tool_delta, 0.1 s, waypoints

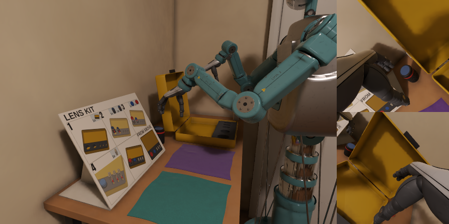R 224 127 1178, 0 100 0, -97 0 26, 96, tips 15 -12 123, 21 106 124, 4 106 125. L 16 239 942, -4 100 2, 92 4 -39, 82, tips 15 2 125, 21 -95 126, 4 -96 125. Base. Camera 407, 0 24 97, 100 0 0

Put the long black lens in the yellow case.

R500501501t500500500 L505476514505502510492t500496500i500503500m500502500
